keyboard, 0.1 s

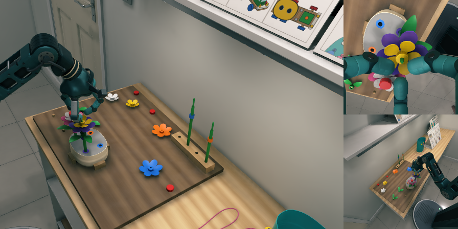R -231 612 772, -1 100 1, -88 -1 -48, 19, tips 0 -17 136, 16 9 136, -15 9 136. Base. Camera 1634, 4 61 80, 100 -7 0

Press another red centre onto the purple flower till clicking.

-
